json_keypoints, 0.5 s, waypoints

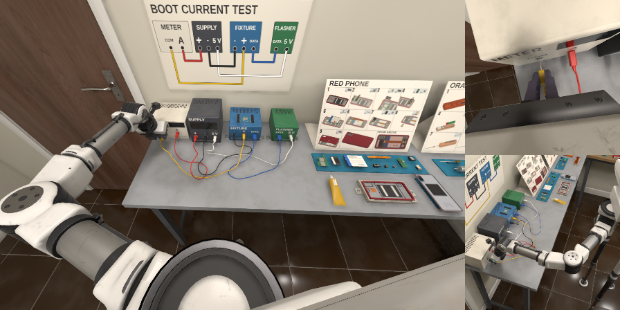R 893 157 50, 43 -12 -90, -27 -96 0, 11. Camera 246 -18 600, 64 -15 -76, -24 -97 0
{"arm": {"points": [842.3, 171.2, 157.3, 897.5, 171.7, 49.7, 889.1, 142.0, 49.6]}}

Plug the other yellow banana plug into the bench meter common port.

{"arm": {"points": [851.3, 168.7, 156.9, 905.3, 163.9, 49.3, 899.9, 144.6, 49.3]}}
